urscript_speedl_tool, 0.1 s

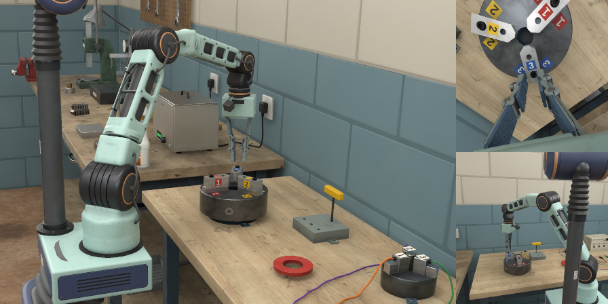R 46 522 1852, 2 100 1, -99 2 13, 20. Base. Camera 690, 1 27 96, 100 -3 0

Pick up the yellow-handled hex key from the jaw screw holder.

speedl(in_tool([0.080, -0.125, -0.058, -0.01, 0.02, -1.74]), a=5)
rq_move(181)
set_base([0.000, 0.000, 0.00])
